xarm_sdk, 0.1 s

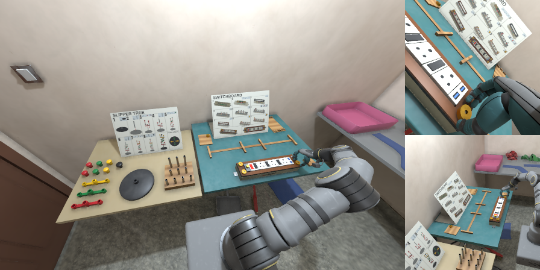R 360 -456 71, 0 0 -100, 100 7 0, 31, tips 12 16 105, 20 59 105, 5 60 106. Base. Head -10 44. Camera 20 143 695, 71 -12 -69, -17 -98 0
arm.set_servo_cartesian([360.1, -455.7, 70.5, -179.7, 0.2, 93.8])
arm.set_gripper_position(330)
arm.move_thumb(12.4, 15.5, 104.6)
arm.move_index(20.0, 59.4, 105.4)
arm.move_middle(5.1, 59.5, 105.6)
base.move(0.0, 0.0, 0.0)
head.move(-9.9, 43.9)

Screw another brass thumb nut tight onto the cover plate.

arm.set_servo_cartesian([358.6, -456.1, 69.5, -180.2, -0.2, 116.7])
arm.set_gripper_position(190)
arm.move_thumb(12.6, 23.7, 104.5)
arm.move_index(20.0, 54.2, 105.4)
arm.move_middle(5.1, 53.5, 105.6)
base.move(-0.1, 0.1, 0.0)
